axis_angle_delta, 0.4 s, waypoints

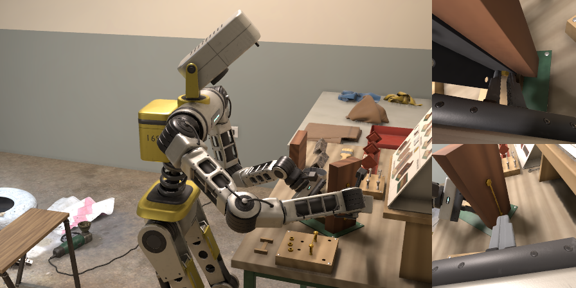R 547 -90 963, 5 88 -47, 100 -5 0, 0. L 486 41 875, 77 -4 -64, -53 -60 -60, 12. Base. Camera 477 -1584 1667, -21 92 -33, 97 22 0

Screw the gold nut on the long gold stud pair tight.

right position: 0.0 0.0 0.0
left position: 0.0 -0.1 0.0; rotation: 0.22 -0.57 -0.79 0.7; gripper: 0.8
